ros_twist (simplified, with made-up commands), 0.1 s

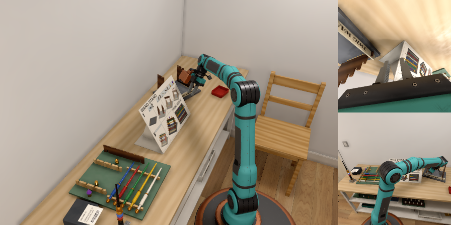R 582 -473 897, 23 38 -90, -86 50 -1, 28. Camera -17 1121 2004, 34 -72 -60, -90 -44 2

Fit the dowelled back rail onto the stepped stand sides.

twist: {linear: {x: -0.063, y: 0.222, z: 0.062}, angular: {x: 0.01, y: 0.06, z: -0.31}}
gripper: {position: 0.028}
